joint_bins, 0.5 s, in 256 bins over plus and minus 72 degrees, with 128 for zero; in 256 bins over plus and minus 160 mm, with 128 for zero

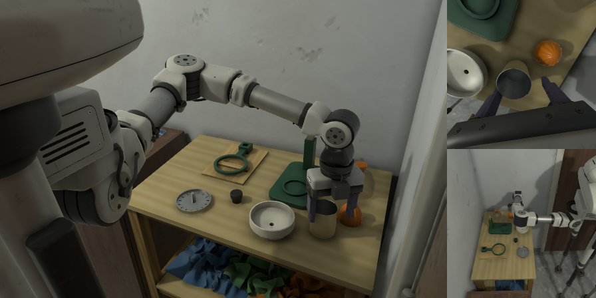R joints -21 101 100 109 83 76 54, 643 -258 66, 1 -1 -100, 64 -77 1, 80. Torso joints 626. Base. Camera 43 -417 593, 69 53 -50, 58 -81 -7

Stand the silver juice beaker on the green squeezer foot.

128 127 129 128 129 127 128 114 128 128 128 128
